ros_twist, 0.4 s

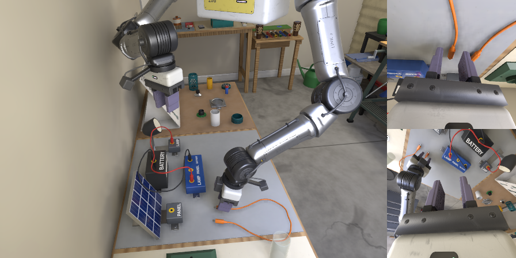R 492 87 364, 0 0 -100, 0 -100 0, 32. L 446 247 35, 13 -20 -97, 83 56 0, 33. Base. Camera 889 556 697, -60 -57 -57, -66 75 -6

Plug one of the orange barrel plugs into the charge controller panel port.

right_twist: {linear: {x: 0.000, y: 0.000, z: 0.000}, angular: {x: 0.00, y: 0.00, z: 0.00}}
right_gripper: {position: 0.032}
left_twist: {linear: {x: 0.000, y: 0.000, z: -0.043}, angular: {x: 0.00, y: 0.00, z: 0.00}}
left_gripper: {position: 0.027}
cmd_vel: {linear: {x: 0.000, y: 0.000}, angular: {z: 0.000}}
